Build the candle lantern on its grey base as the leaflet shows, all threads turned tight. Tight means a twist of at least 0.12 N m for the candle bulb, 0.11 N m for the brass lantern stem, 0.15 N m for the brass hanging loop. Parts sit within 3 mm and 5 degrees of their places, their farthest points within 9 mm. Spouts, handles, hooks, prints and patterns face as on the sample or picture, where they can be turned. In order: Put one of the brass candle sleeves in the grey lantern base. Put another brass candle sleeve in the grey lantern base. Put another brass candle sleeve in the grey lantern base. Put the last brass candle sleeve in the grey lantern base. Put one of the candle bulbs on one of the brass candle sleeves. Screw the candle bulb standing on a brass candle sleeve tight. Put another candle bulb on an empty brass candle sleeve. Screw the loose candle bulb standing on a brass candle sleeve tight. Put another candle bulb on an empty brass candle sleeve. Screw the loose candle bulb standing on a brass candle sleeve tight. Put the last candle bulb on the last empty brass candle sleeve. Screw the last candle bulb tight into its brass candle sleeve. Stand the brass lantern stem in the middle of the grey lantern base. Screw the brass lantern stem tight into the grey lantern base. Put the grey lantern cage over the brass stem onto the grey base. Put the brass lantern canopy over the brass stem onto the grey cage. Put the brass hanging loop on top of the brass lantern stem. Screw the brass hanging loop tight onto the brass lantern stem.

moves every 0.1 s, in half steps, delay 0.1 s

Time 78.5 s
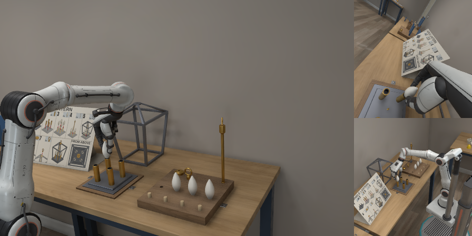C518 R414646594500600500433500575016t521541676i522593678m509563599r486558588l469557579e385568486

Rt494497500i505503500
Rt486502500i513498500
R500498498t481507500i518493500
Rt483510500i516490500
Rt493510499i507490499
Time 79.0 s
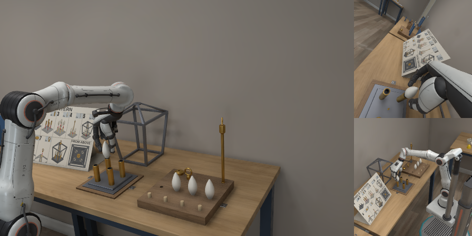C518 R414646594500600499433500575014t505542677i538591678m509563599r486558588l469557579e385568486

Rt503512499i498489498
Rt510513499i493487497
Rt512508500
Ri494491497
Rt512507499i494492497
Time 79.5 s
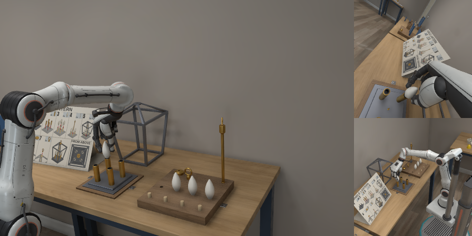C518 R414646594500600500433500575001t503551677i540583678m509563599r486558588l469557579e385568486

Rt513507498i493492496
Rt514507497i492492496
Rt514508497i491491496
Rt514510496i491490496
Rt513512496i492488496
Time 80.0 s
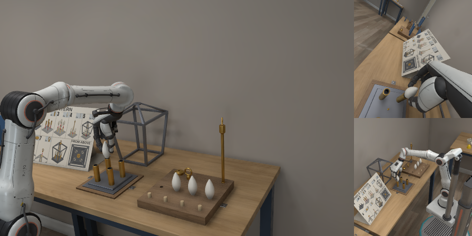C518 R414646594499600499433500574011t514544677i529590678m509563599r486558588l469557579e385568486

Rt512513496i495487496
Rt505499500i496501500
Rt502497500i498503500
Rt501495500i500505500
Rt497496499i503503499
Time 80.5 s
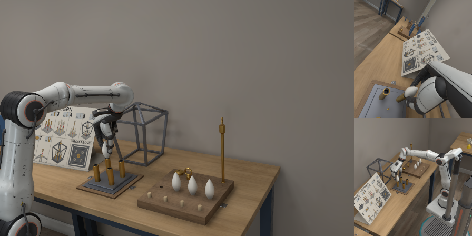C518 R414646594500600500433500575016t521540677i521593678m509563599r486558588l469557579e385568486

Rt489499500i510500500
Rt482505500i516495500
Rt481510500i517491500
Rt489511499i511490499
Rt500512499i502489498
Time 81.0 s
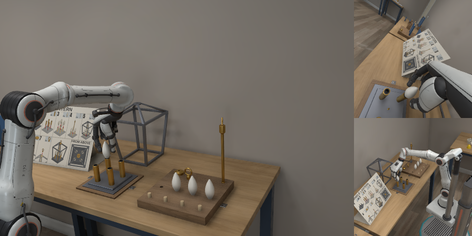C518 R414646594500600499433500575010t501544676i540589678m509563599r486558588l469557579e385568486

Rt509513499i495487497
Rt511513499i493487497
Rt511507500i494491498
Rt511506499i493492497
Rt513506499i493492497
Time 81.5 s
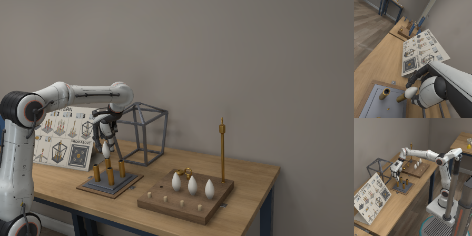C518 R414646594500600500433500575000t503551676i539583678m509563599r486558588l469557579e385568486

Rt514507498i492492496
Rt514508497i491492496
Rt514509497i491491496
Rt513511496i492489496
Rt512512496i494488496
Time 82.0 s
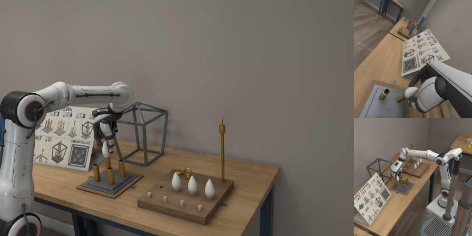C518 R414646594499600500433500574012t516543677i526590678m509563599r486558588l469557579e385568486

Rt510513496
Rt503498500i498502500
Rt501495500i500505500
Rt499495500i501505500
R500500496t493497500i507502500
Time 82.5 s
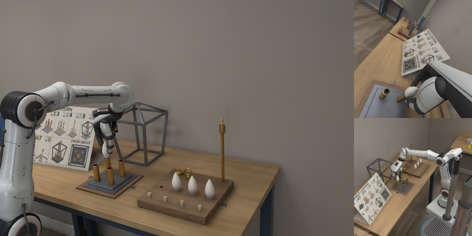C518 R414646594500600500433500575017t522540676i522594678m509563599r486558588l469557579e385568486

Rt485503500i514497500
Rt481508500i518492500
Rt485510500i514490500
Rt495511499i505490499
Rt505512499i497488498
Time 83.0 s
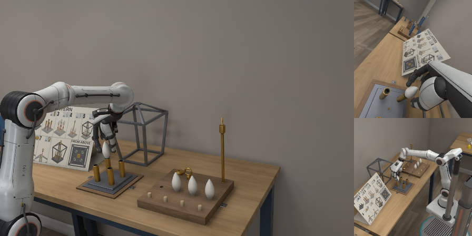C518 R414646593500600499433500575008t501546677i542587678m509563599r486558588l469557579e385568486

Rt510513498i493487496
R500498498t511507500i494490498
Ri494491497
Rt511506499i493492497
Rt512507498i492492496
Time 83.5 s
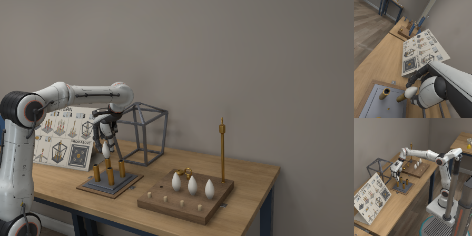C518 R414646594500600499433500575003t505549677i538584679m509563599r486558588l469557579e385568486

Rt514507497i491492496
Rt514509497i491491496
Rt514510496i492489496
Rt513512496i494488496
Rt510513496i495487496
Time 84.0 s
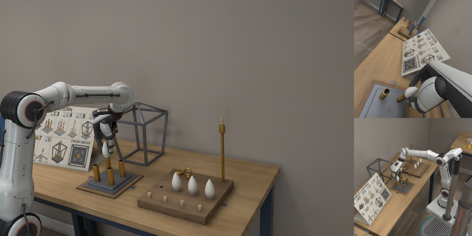C518 R414646594499600500433500574012t517543677i527591679m509563599r486558588l469557579e385568486

Rt504499500i496501500
Rt501496500i498503500
Rt500495500i500504500
Rt495496499i504503499
Rt488500500i512499500
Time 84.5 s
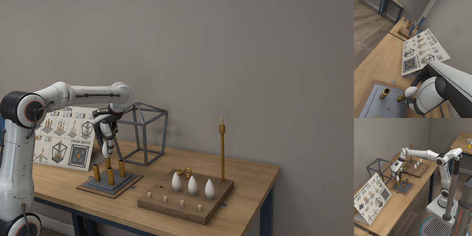C518 R414646594500600500433500575019t521539676i522595678m509563599r486558588l469557579e385568486

Rt481506500i517494500
Rt482510500i517491500
Rt491511499i509491499
Rt502512499i500489498
Rt509513499i493487497
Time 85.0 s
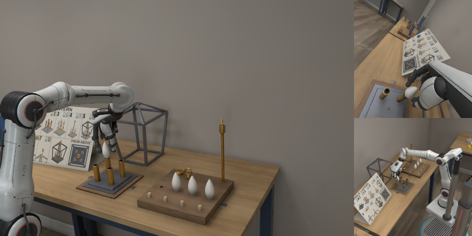C518 R414646594500600499433500575005t500548676i543586678m509563599r486558588l469557579e385568486

Rt510512499i493487497
Rt511507500i494491498
Rt512506499i494492497
Rt513506498i493492496
Rt513507498i492492496
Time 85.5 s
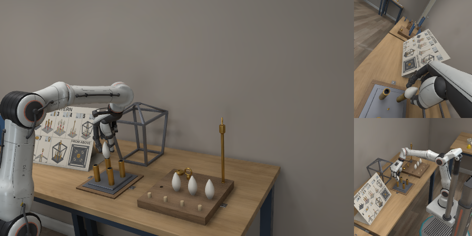C518 R414646594500600500433500575003t505549677i538585679m509563599r486558588l469557579e385568486

Rt514508497i492491496
Rt514509497i491490496
Rt513511496i492489496
Rt512512496i494488496
Ri497487496
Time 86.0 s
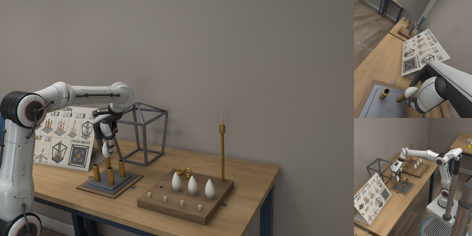C518 R414646594499600500433500574013t519543676i524591678m509563599r486558588l469557579e385569486

Rt502497500i498502500
Rt500494500i500505500
Rt497495500i502504500
Rt491498500i509501500
Rt483504500i515496500
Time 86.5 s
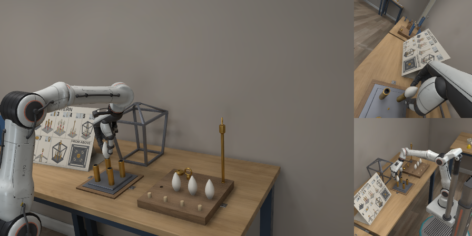C518 R414646593500600499433500575020t520538676i523595678m509563599r486558588l469557579e385568486

Rt481509500i517492500
Rt487510500i512491500
Rt497511499i503490499
Rt507513499i496488497
Rt511513498i493486496
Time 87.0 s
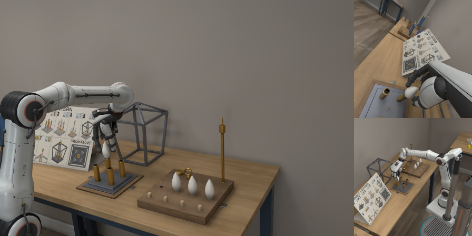C518 R414646594500600499433500575002t501550676i542584678m509563599r486558588l469557579e385568486

Rt511507500i494490497
hold
R500500498i495491497
Rt510507499
Ri495491497
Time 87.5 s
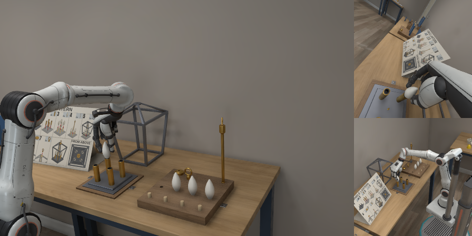C518 R414646594500600500433500575002t505550677i539584678m509563599r486558588l469557579e385568486

hold
Rt510508499
Ri496491496
hold
Rt506510497
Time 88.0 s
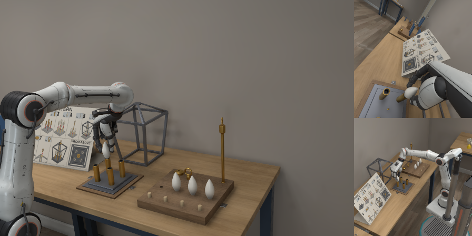C518 R414646594500600500433500575005t507548677i537586678m509563599r486558588l469557579e385568486

Rt501503499i500496499
Rt496497500i503502500
Rt496495500i502504500
Rt502493500i497506500
Rt510492500i490507500
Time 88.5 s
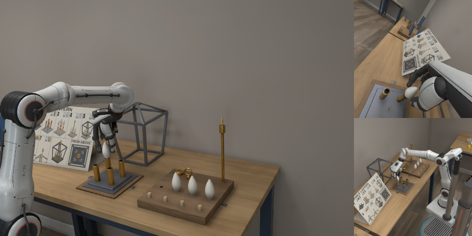C518 R414646594500600499433500575010t503545676i539589678m509563599r486558588l469557579e385568486

Rt516493500i486506500
Rt501500500i499500500
Rt499501500i500500501m500500502r500500501
Rt505499500i495501500m500499506r500500503l500500502
Rt510497500i492502500
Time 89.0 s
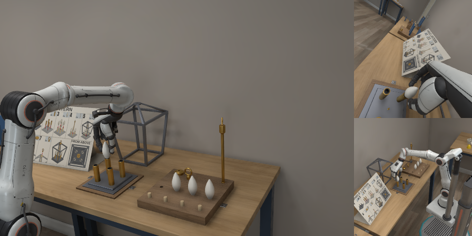C518 R414646594500600499433500575017t512540676i530594679m509562600r486558589l469557579e385568486

Rt508506500i493500499r500499504l501498505
Rt502505500i497496500
Ri499495500
Rt500499500i500495500
Rt501506498i501494498
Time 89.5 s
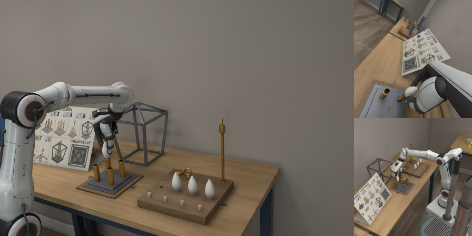C518 R414646594500600499433500575015t521541677i521593679m509561605r486557594l470555584e385568486

Rt501516496i502485496m500500496r500501497l500501497
Rt503526492i504476492m500499495r500500496l501500496
Rt503527491i504474491m500500495r500500496l501501496
Rt503527491i504474491m500500495r500500496l501501496
Rm500500495r499500496
R500498498500508500500m500500496r499500496l500501497
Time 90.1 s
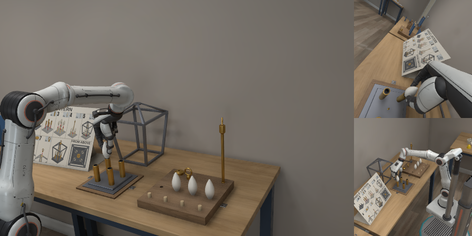C518 R414646594500600500433500575011t521544676i522591678m510561597r486557587l470557578e385568486

R500498498500534500500m500500496r500501496l500501497
R500498496500560500500m500500496r500501496l500501497
R500498496500570498500m500500496r500501496l500501497
R500498496502570498500m500501497l500501497
R498498496502562498500m500502498r500501497
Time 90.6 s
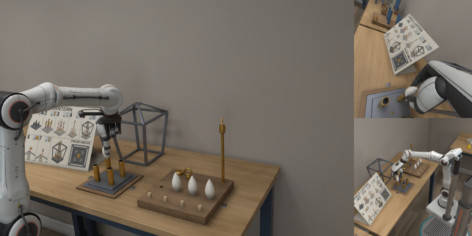C518 R414646594499600499472501596011t522544676i522591678m510561592r486558582l469558574e378566478

R500498496500556498500
R500498498500552498500m500502498r499502499
R500498496500550498500
R500498496500548498500
R500500498500548498500r500502499
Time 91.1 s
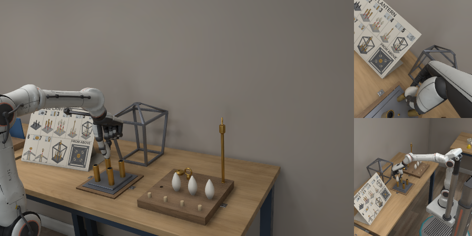C518 R414646593498600500523501597013t522544676i522592678m510564589r486560580l469559573e372565467

R498498498498548498500
R500498498498548498500
R500500498498550498500
R500500498498554498500
R500500498498562498500
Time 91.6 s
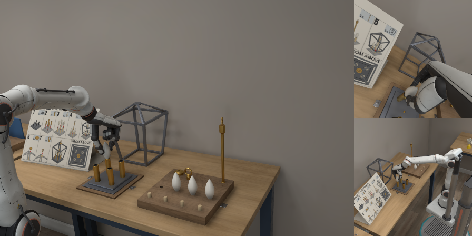C518 R414646594499600500565501576013t522544676i522591678m510564589r486561579l469559572e371565466

R500500498498566498500
R500500498498568498500
R502500498498556500500
R502500498496540500500
R502500498496534500500
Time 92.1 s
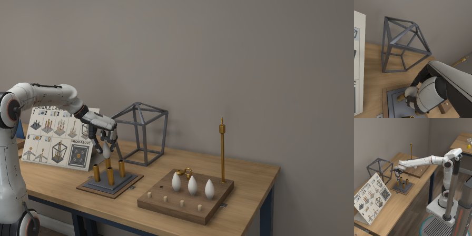C518 R414646594499600502596500529013t521544676i522591678m510564589r486561579l469559572e372565475

R502500496498534500500
R502500496498534500500
R502500496498532500500
R502498496498534500500
R502498496498534502500
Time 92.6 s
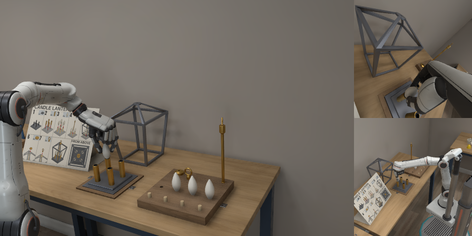C518 R414646594500600502600500499013t518544676i522591678m510564589r486561579l469559572e372567485

R502500496498534502500t508527492
R502500496498534500500
R500500496498534500500
R500500496498532502500t511528491i503477492
R500500496498526502500
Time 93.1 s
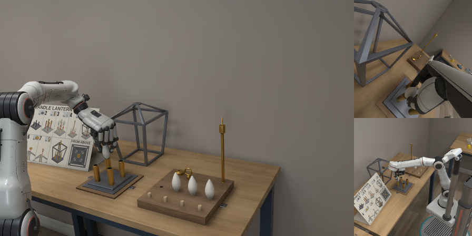C518 R414646594501600502595500468013t516543676i523590677m510564589r486561579l469559572e373570495

R500500496498518500500
R500500496498512500500t514529491
R500498496500496500500
Rt516528491
hold
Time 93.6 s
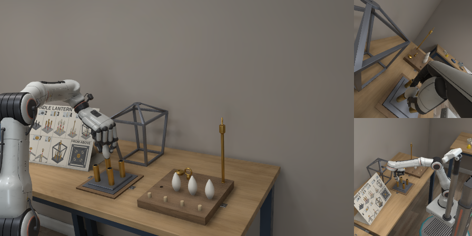C518 R414646594501600501592500461012t516543676i523589677m510564589r486561579l469559572e373571499

hold
hold
R500472498t508515497i500489497
R504444496502500500500t499500500i500499500
R516430488508494498500t497498500i501501500
R530440474512486496500t496496500i501505501
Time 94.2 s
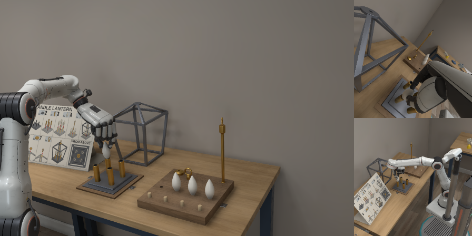C518 R414639594501600502593500462009t519545676i523586677m510564588r486561579l469559572e373571497

R541464463516478492500t499494500i500506501m500499502r500499501l500499501
R547486459518472488500t502489500i499511500m500499508r500496504l500499502
R555498455520472484500t503489500i498511500m499497510r500497509l501497508
R561500451520472482500t504493500i498507500m499498511r500500507l501497506
R555502453516470482500m499500508r500499505l502497505
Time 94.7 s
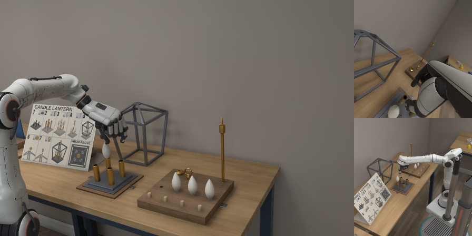C518 R428633585508598518599495485028t519532676i522601678m509562597r486558586l469556578e372565474

R547504459510468482500m500500503r500500503l501499504
R547504463502468482500m500500503r500500503l501500502
R553504461496468484500m500500503r500500503l500500502
R559506459492466486500r500500503l500500502
R563506457492466486500i499500500
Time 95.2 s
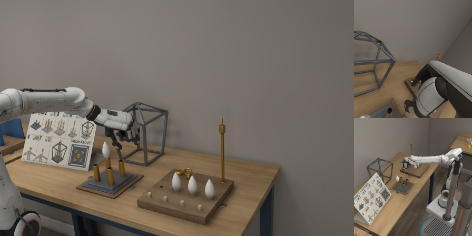C518 R443634574515596525597481516029t521531676i522602678m509561604r486558591l470555582e367565454

R563506455492466486500r500499502l500501502
R561506455492466486500r500499501
R557504461492470488500
R551504465494474488500
R548502469494478490500
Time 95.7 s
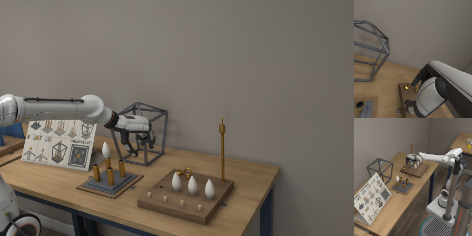C518 R459636564518596522584474547030t521531676i521602678m509562605r486557594l469555585e359566450

R544502469492480494500
R540502473492480496500
R538502475492480496500
R536504477490480498500
R534504479488478500500
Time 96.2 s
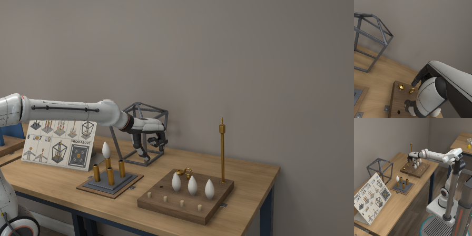C518 R471637556518597517571475566030t521531676i521602678m509562605r486557594l469555585e360566456

R534506479488476502500
R548516473484476508500
R559528465482474512500
R559538465484474514500
R550544471486476514500
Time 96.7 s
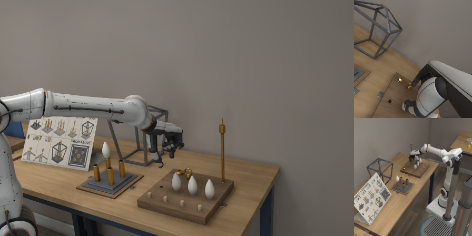C518 R484644548506600506554492584030t521531676i521602678m509562605r486557594l469555585e376565467

R536544479488482510500
R524540484492488506500
R512536490496494504500
R504530496
R500518498
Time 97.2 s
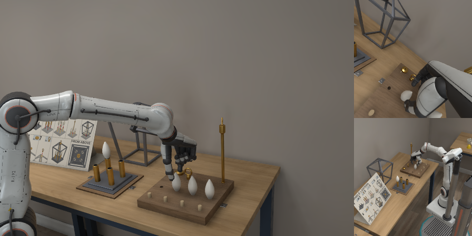C518 R490654544499600499545501589030t521531676i521602678m509562605r486557594l469555585e387566472

hold
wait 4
R498498500
hold
hold
hold
